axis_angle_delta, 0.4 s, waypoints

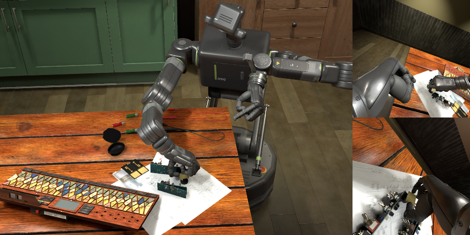R 717 -73 26, 21 7 -98, -32 95 0, 16, tips 17 24 107, 17 66 107, 6 44 71, -10 40 62, -21 40 57. L 566 76 201, 55 -61 -57, -74 -67 0, 0, tips 21 -44 80, 17 -47 124, 6 -44 74, -10 -40 66, -22 -38 60. Camera 1745 180 1142, -75 -20 -63, -25 97 -2

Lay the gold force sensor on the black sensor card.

right position: 0.0 -0.1 3.0; rotation: 0.34 -0.41 -0.84 0.2; gripper: 1.4; thumb: 0.0 0.0 -0.1; index: 0.0 -0.2 0.0; middle: 0.0 0.0 0.0; ring: 0.0 0.0 0.0; little: 0.0 0.0 0.0
left position: 0.0 0.0 0.0; thumb: 0.0 0.0 0.0; index: 0.0 -0.1 0.1; middle: 0.0 0.0 0.0; ring: 0.0 0.0 0.0; little: 0.0 0.0 -0.1
